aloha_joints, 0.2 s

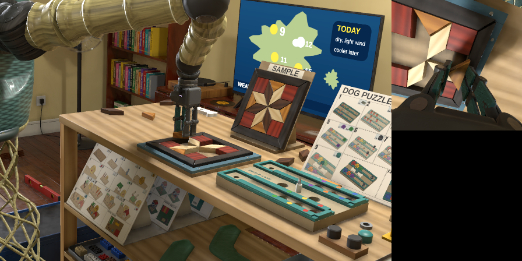R joints 131 65 29 126 -90 -63 -121, 564 -377 969, 0 0 -100, 13 99 0, 33. Torso joints 744. Base. Camera -740 -1576 1486, 72 64 -28, 67 -73 7
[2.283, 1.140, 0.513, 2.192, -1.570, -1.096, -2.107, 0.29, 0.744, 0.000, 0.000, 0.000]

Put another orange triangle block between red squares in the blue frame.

[2.282, 1.139, 0.514, 2.191, -1.569, -1.096, -2.106, 0.20, 0.744, 0.000, 0.000, 0.000]
